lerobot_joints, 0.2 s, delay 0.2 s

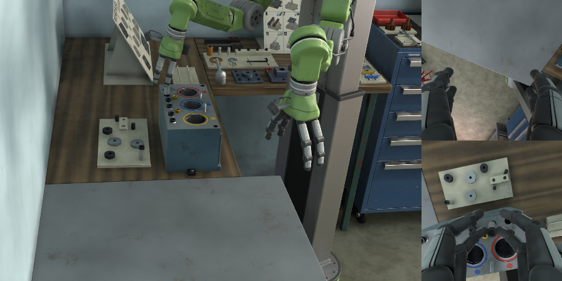R joints -16 -40 80 74 121 132 -92, 441 -142 207, 21 -14 -97, -55 -83 0, 26, tips 18 -21 147, 18 21 146, -18 15 148, -18 -15 148. L joints 40 -8 92 32 66 -155 116, 418 480 291, 0 0 -100, 0 -100 0, 126, tips 18 74 147, 18 -74 147, -18 -74 147, -18 74 147. Torso joints 847. Base. Camera 1255 1391 1017, -47 -72 -51, -85 52 6
{"right_j1.pos": -16.1, "right_j2.pos": -40.4, "right_j3.pos": 80.3, "right_j4.pos": 74.3, "right_j5.pos": 120.5, "right_j6.pos": 131.7, "right_j7.pos": -92.1, "right_grip.pos": 20, "right_thumb_x.pos": 18.3, "right_thumb_y.pos": -20.5, "right_thumb_z.pos": 146.6, "right_index_x.pos": 18.4, "right_index_y.pos": 21.2, "right_index_z.pos": 146.5, "right_middle_x.pos": -18.4, "right_middle_y.pos": 14.6, "right_middle_z.pos": 147.9, "right_ring_x.pos": -18.4, "right_ring_y.pos": -14.8, "right_ring_z.pos": 147.8, "left_j1.pos": 40.0, "left_j2.pos": -8.0, "left_j3.pos": 92.0, "left_j4.pos": 31.6, "left_j5.pos": 66.3, "left_j6.pos": -155.3, "left_j7.pos": 116.3, "left_grip.pos": 100, "left_thumb_x.pos": 18.4, "left_thumb_y.pos": 74.0, "left_thumb_z.pos": 146.6, "left_index_x.pos": 18.4, "left_index_y.pos": -74.1, "left_index_z.pos": 146.5, "left_middle_x.pos": -18.4, "left_middle_y.pos": -74.1, "left_middle_z.pos": 146.5, "left_ring_x.pos": -18.4, "left_ring_y.pos": 74.1, "left_ring_z.pos": 146.5, "t1.pos": 847.2, "forward.pos": 0.0, "left.pos": 0.0, "turn_left.pos": 0.0}

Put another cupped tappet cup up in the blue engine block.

{"right_j1.pos": -16.0, "right_j2.pos": -40.3, "right_j3.pos": 79.0, "right_j4.pos": 74.7, "right_j5.pos": 121.4, "right_j6.pos": 130.6, "right_j7.pos": -91.3, "right_grip.pos": 20, "right_thumb_x.pos": 18.3, "right_thumb_y.pos": -21.4, "right_thumb_z.pos": 146.5, "right_index_x.pos": 18.4, "right_index_y.pos": 21.1, "right_index_z.pos": 146.5, "right_middle_x.pos": -18.4, "right_middle_y.pos": 5.0, "right_middle_z.pos": 144.7, "right_ring_x.pos": -18.4, "right_ring_y.pos": -5.8, "right_ring_z.pos": 144.9, "left_j1.pos": 40.0, "left_j2.pos": -8.1, "left_j3.pos": 92.0, "left_j4.pos": 31.6, "left_j5.pos": 66.3, "left_j6.pos": -155.3, "left_j7.pos": 116.3, "left_grip.pos": 100, "left_thumb_x.pos": 18.4, "left_thumb_y.pos": 74.0, "left_thumb_z.pos": 146.6, "left_index_x.pos": 18.4, "left_index_y.pos": -74.1, "left_index_z.pos": 146.5, "left_middle_x.pos": -18.4, "left_middle_y.pos": -74.1, "left_middle_z.pos": 146.5, "left_ring_x.pos": -18.4, "left_ring_y.pos": 74.1, "left_ring_z.pos": 146.5, "t1.pos": 847.2, "forward.pos": 0.1, "left.pos": -0.1, "turn_left.pos": 0.0}
